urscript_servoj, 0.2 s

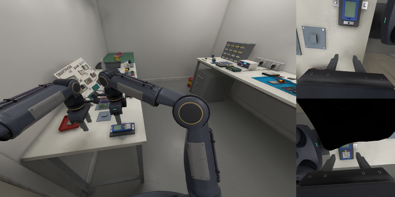R joints -31 42 24 60 -28 97 -36, 444 69 110, 0 0 -100, 100 -2 0, 66. L joints -11 14 -2 84 -19 85 -80, 448 241 81, 0 0 -100, -100 2 0, 46. Torso joints 287. Base. Camera 59 -14 497, 80 -14 -59, -17 -98 0
servoj([-0.5453, 0.7334, 0.4249, 1.0387, -0.4948, 1.6982, -0.6312]) # right
rq_move(103) # right
servoj([-0.1912, 0.2456, -0.0389, 1.4711, -0.3395, 1.4819, -1.3972]) # left
rq_move(148) # left
set_torso([0.287])
set_base([0.000, 0.000, 0.0000])

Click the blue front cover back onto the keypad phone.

halt
